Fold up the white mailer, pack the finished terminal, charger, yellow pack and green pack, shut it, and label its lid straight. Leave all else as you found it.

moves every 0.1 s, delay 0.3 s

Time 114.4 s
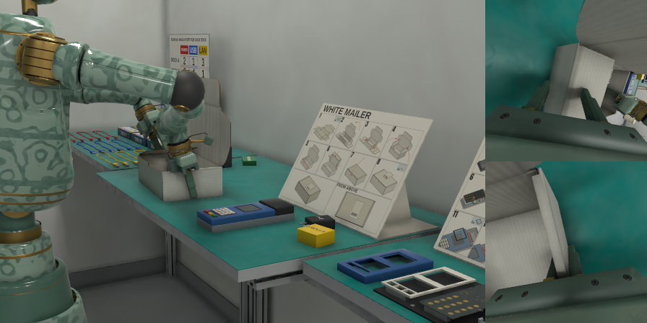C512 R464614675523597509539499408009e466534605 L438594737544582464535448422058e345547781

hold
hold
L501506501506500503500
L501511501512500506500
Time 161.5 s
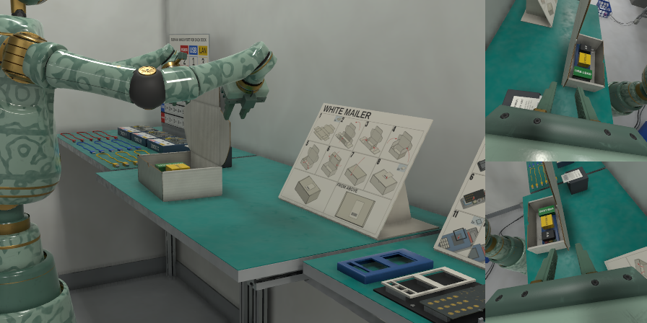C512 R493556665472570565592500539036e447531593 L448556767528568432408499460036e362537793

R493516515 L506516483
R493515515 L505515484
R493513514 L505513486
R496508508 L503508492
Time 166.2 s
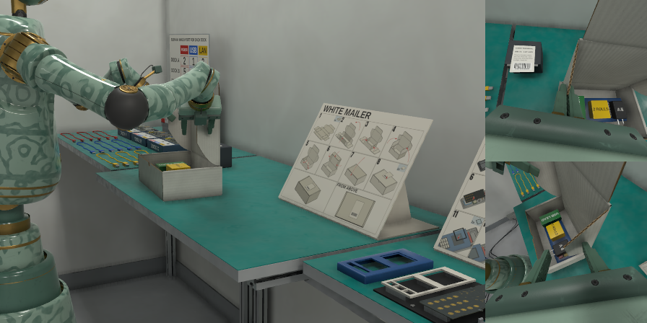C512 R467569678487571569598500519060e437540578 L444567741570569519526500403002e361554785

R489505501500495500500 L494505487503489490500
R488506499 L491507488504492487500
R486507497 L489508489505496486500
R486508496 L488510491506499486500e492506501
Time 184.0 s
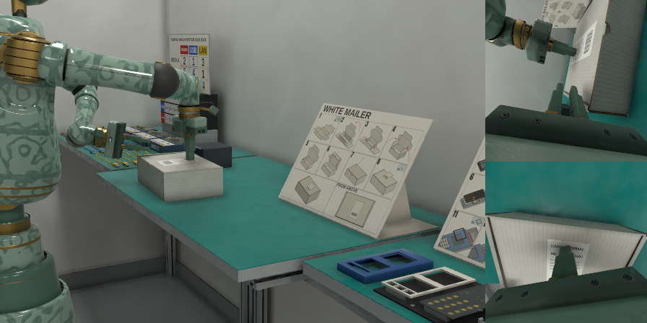C512 R459595709501600500569499428000e447530638 L426585728599516496484598493014e357543793

R481502491 L491482538504498500500e452481509
R481502491 L493486530503498500500
R482502491 L496492517
R482502492 L499497505501499500500
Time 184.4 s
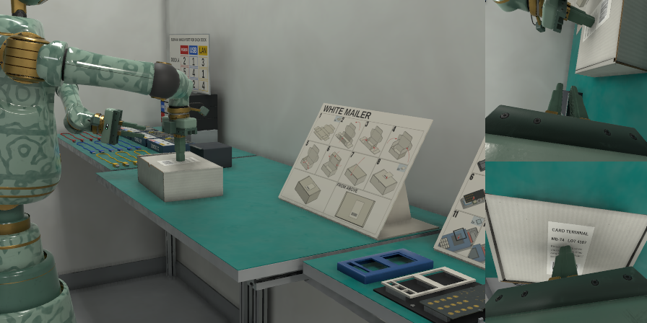C512 R452595706501600501570500428000e448530634 L420577748598517497483598497014e331532803

R482502492
R483501492
R489495494
R496490497
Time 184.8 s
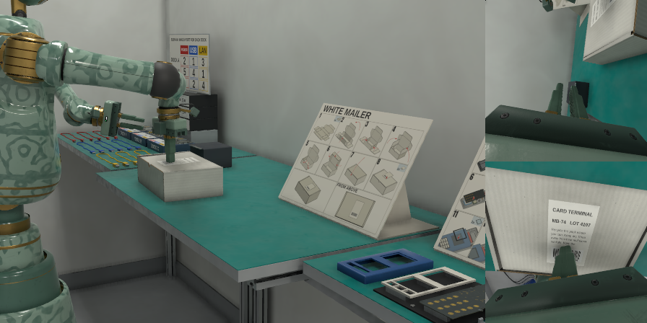C512 R445595703501600501569500428000e449529631 L418573756598517499483598500014e321528805

R500491500
R500496500
hold
hold
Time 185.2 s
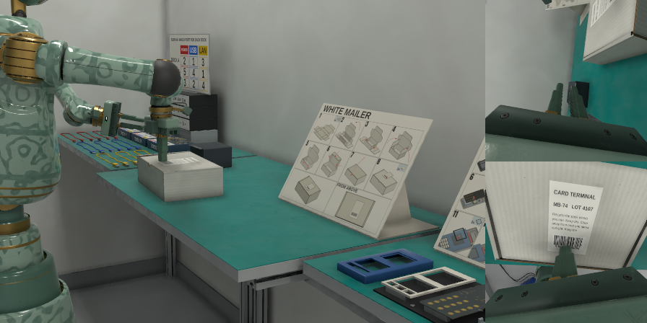C512 R440593701500600500569500428000e450527630 L418573756598517499483598500014e322528805

R500485499500500500540 L499499500500500500540
R502471497500500500540 L500499500500500500540
R508467486500500500540 L500499500500500500540
R514471472500500500540 L500500500500500500540
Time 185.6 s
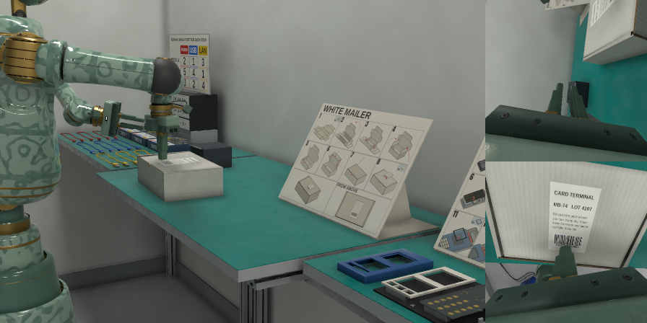C512 R440592701500600500569500428000e450527630 L418573756598517499483598500015e322528805

R520478462500500500540e503489461 L500500499500500500540
R523485458499500500540e500495458 L499500499500500500520
R524488457
R523488457
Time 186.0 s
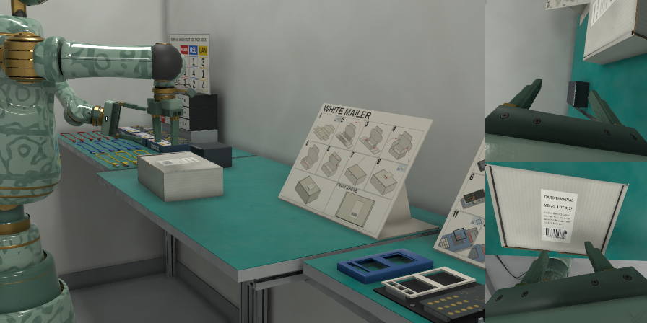C512 R445578693500600501569500428080e451518623 L418573756598517499483598500100e322528805

R524488457
R523488458
R520490463
R515492471
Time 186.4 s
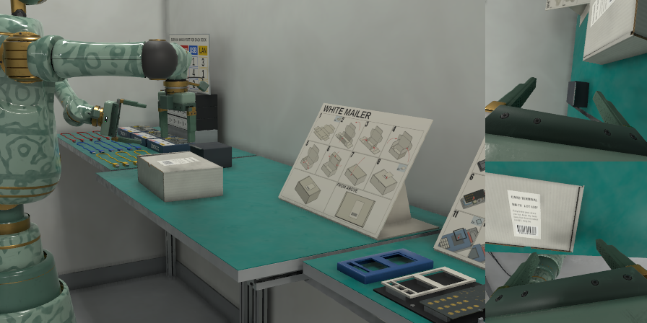C512 R455573674500600500569500428109e451516604 L418573756598517499483598500110e322528804

R509495484 L500499500
hold
hold
hold
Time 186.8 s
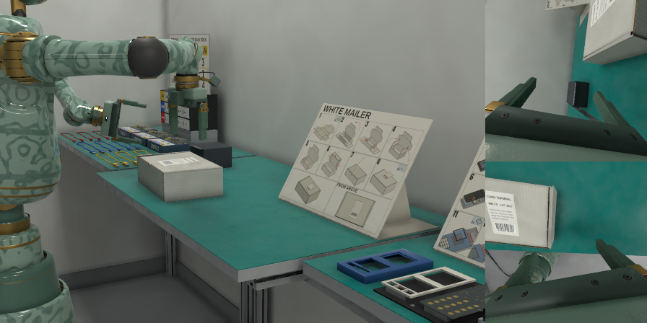C512 R463569660500600501569500428109e447514590 L418573756598517499483598500110e322528804

R498508512500505500500
R497517525500510500500
R496524535500514500500
R496527539500516500500
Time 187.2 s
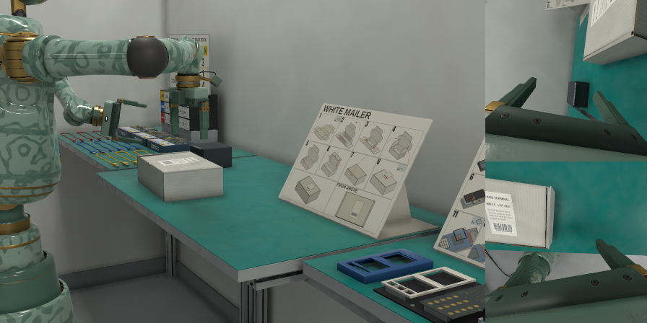C512 R463569660500600500569500427109e447514589 L418573756598517499483598500110e322528804

R496528539501516500500
R496529535501515500500
R498530524501510500500
R501528512501504499500
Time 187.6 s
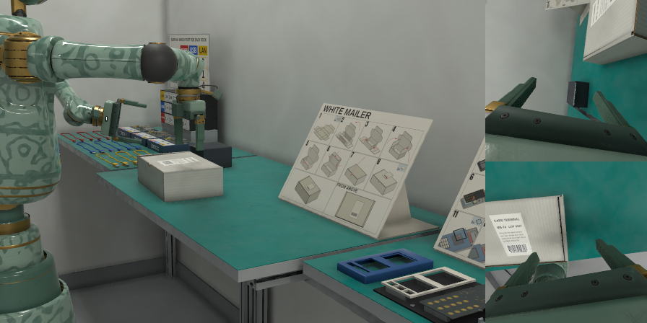C512 R462581677500600500549500413109e451519607 L418573756598517499483598500110e322528804

R502522504
R503515502
R508508504
R514502506500500500500
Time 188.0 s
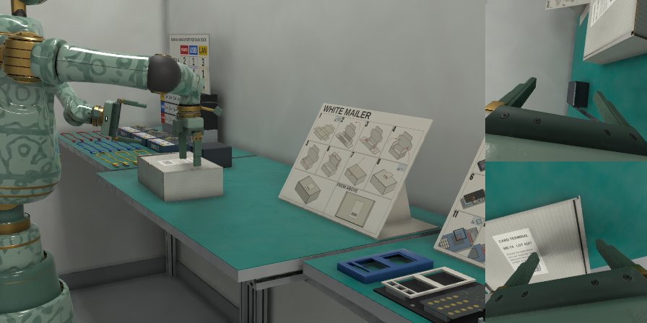C512 R462592684500600500541500409109e451525613 L418573756598518499482598500110e322528804

R517502507
R518502507
R518502507
R517501506
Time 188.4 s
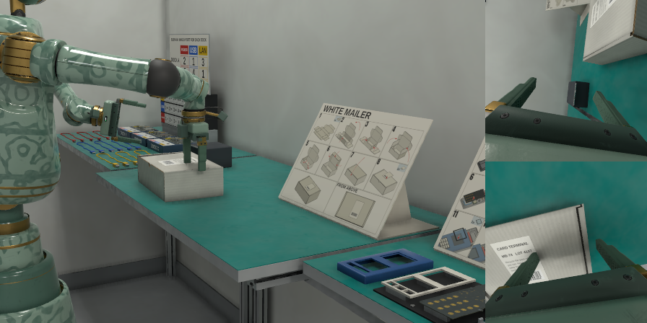C512 R466595686500600501541501409109e451527616 L417573756598517499483598500110e322528804

R511496504
R505490501
R501491501
R500495500
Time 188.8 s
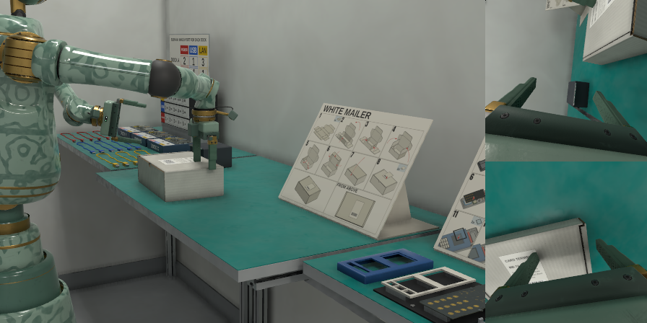C512 R472594689499600501541501409109e451528620 L418573756598517499483598500110e322528804

hold
hold
R499487499
R498473497
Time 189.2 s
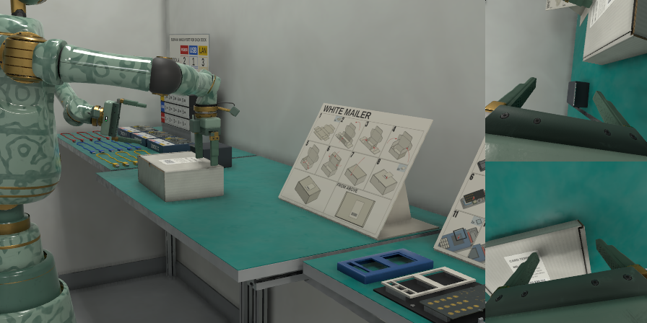C512 R473592689500600500541500409109e451526621 L418573756598517499483598500110e322528805

R495467487500498500500
R493469474500495500500
R491474464500494500500
R489480458500494500500
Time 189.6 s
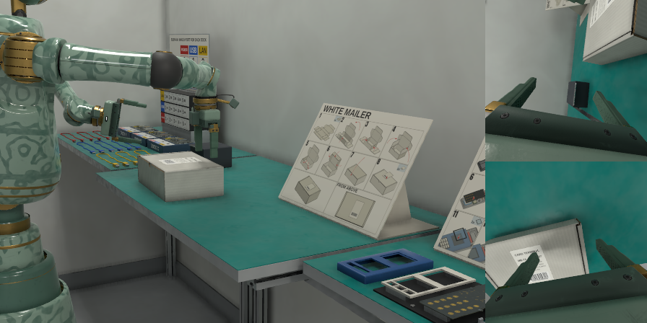C512 R473584688500600500541500409109e451523620 L418573756598517499483598500110e322528804

R489483456499493501500
R489485457499493501500
R490487463500494501500
R492490471500495501500
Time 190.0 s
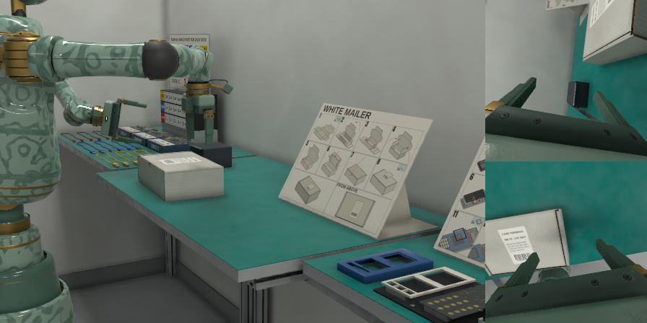C512 R469574672501600501549500413109e451516604 L418573756598517499483598500110e322528804

R496494483
hold
R499500500499500500500
hold
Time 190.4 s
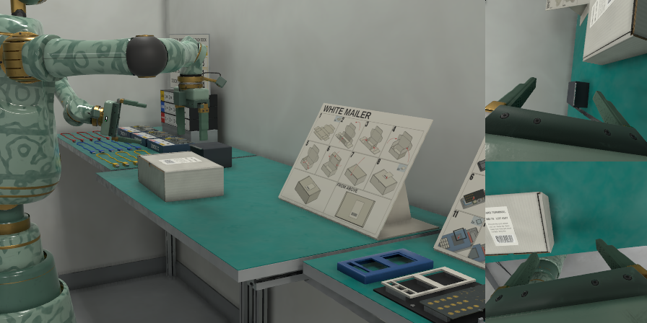C512 R465569658500600501556501417109e446513589 L418573756598517499483598500110e322528804

hold
hold
hold
hold
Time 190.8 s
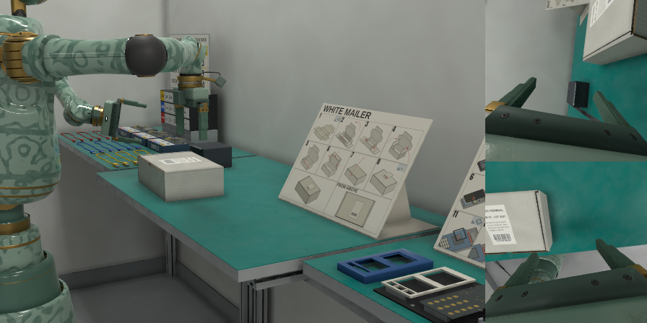C512 R465569657500600500556500417109e446513588 L418573756598517499483598500110e322528804

hold
hold
hold
hold
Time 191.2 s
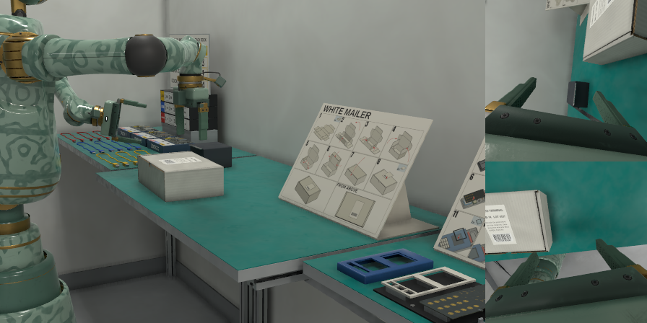C512 R465569658500600500556500417109e446513588 L418573756598517499483598500110e322528804

hold
hold
hold
hold
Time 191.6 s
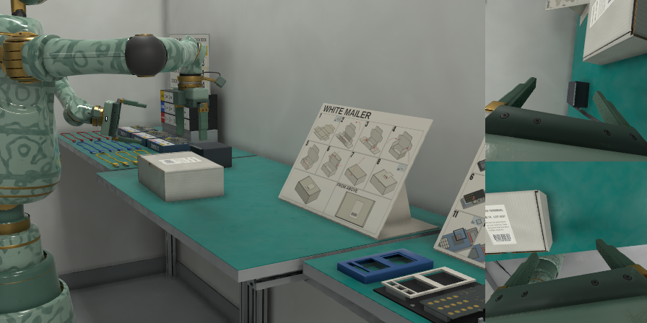C512 R465569658500600500556500417109e446513588 L418573756598517499483598500110e322528804

done
